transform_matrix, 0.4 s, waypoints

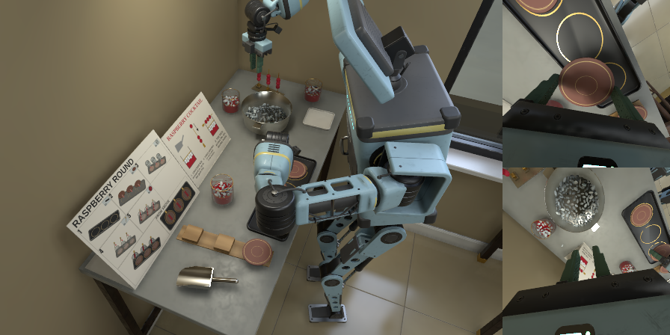R 420 -332 1187, 0 1 -100, -70 71 1, 24. L 338 54 960, 0 0 -100, -36 93 0, 97. Base. Camera 376 900 1970, 3 -68 -74, -100 -6 1
right matrix: -0.712 -0.703 0.003 0.420 -0.703 0.712 0.011 -0.332 -0.010 0.005 -1.000 1.187; gripper: 0.024
left matrix: -0.932 -0.364 0.003 0.338 -0.364 0.932 0.004 0.054 -0.004 0.002 -1.000 0.960; gripper: 0.097
base: 0.000 0.000 0.000

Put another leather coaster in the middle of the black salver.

right matrix: -0.712 -0.703 0.003 0.420 -0.703 0.712 0.012 -0.332 -0.010 0.006 -1.000 1.187
left matrix: -0.940 -0.342 -0.004 0.291 -0.342 0.940 0.002 0.004 0.003 0.003 -1.000 0.968; gripper: 0.090
